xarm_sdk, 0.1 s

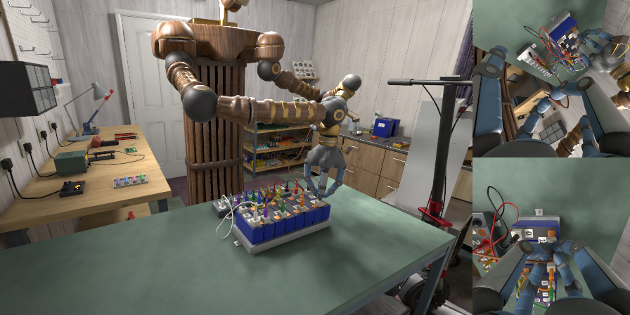R 664 104 142, 0 0 -100, 71 -70 0, 6, tips 0 -12 178, 15 0 179, 0 14 179, -11 0 179. L 465 264 311, 10 -70 -71, 99 16 -2, 6, tips 0 12 163, 115 0 177, 0 -13 163, -116 0 176. Base. Camera 1189 -501 529, -84 42 -33, 45 90 1
right.set_servo_cartesian([663.6, 103.8, 141.8, 179.8, -0.1, 45.2])
right.set_gripper_position(25)
right.move_thumb(0.0, -11.7, 178.4)
right.move_index(14.6, 0.3, 179.3)
right.move_middle(0.0, 13.8, 179.0)
right.move_ring(-11.2, -0.2, 178.6)
left.set_servo_cartesian([465.0, 263.9, 310.6, -178.7, 45.1, 100.1])
left.set_gripper_position(26)
left.move_thumb(0.0, 12.1, 162.5)
left.move_index(115.5, 0.0, 177.3)
left.move_middle(-0.3, -13.5, 162.5)
left.move_ring(-115.9, -0.2, 176.4)
base.move(0.0, 0.0, 0.0)

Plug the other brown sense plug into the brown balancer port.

right.set_servo_cartesian([663.0, 104.4, 126.1, 179.9, 0.0, 45.2])
right.set_gripper_position(0)
right.move_thumb(-1.0, 5.8, 166.8)
right.move_index(-15.3, 0.3, 158.5)
right.move_middle(-0.1, -14.2, 160.2)
right.move_ring(16.4, 1.8, 159.0)
left.set_servo_cartesian([465.3, 264.0, 310.3, -178.7, 45.1, 100.1])
left.set_gripper_position(0)
left.move_thumb(0.0, 2.2, 154.9)
left.move_index(115.4, 0.0, 177.4)
left.move_middle(-0.3, 2.5, 150.9)
base.move(-0.1, 0.0, 0.0)
